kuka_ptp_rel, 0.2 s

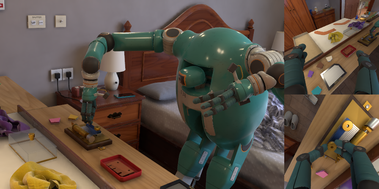R joints 78 66 -67 101 -96 81 -166, 487 -248 68, 1 1 -100, 78 62 1, 14, tips 0 -17 145, 12 15 146, -12 13 146. L joints 12 58 34 134 -97 66 -102, 444 309 307, 76 -50 -41, -61 -78 -17, 126, tips 0 75 145, 12 -74 147, -12 -74 147. Torso joints 454. Base. Camera 1176 919 630, -61 -73 -31, -78 62 7

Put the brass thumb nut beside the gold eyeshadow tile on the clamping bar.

R: PTP_REL {A1 0.01, A2 0.03, A3 0.01, A4 0.05, A5 0.00, A6 0.01, A7 0.02}
R: GRIP(0.0)
